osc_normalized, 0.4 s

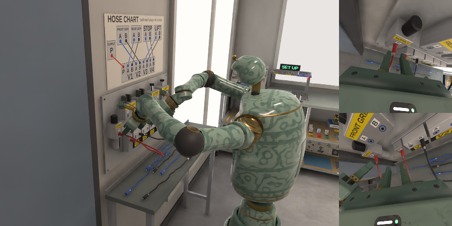R 529 179 306, 63 38 -68, -2 -86 -50, 24. L 579 305 302, 65 -25 -72, 1 -94 34, 24. Base. Camera -47 1267 773, 38 -87 -32, -91 -41 3

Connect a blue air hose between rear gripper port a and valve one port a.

[-0.003, -0.403, 0.331, -0.053, 0.044, -0.258, 0.56, -0.333, -0.235, 0.220, 0.077, 0.109, 0.246, 0.56, 0.000, 0.000, 0.000]
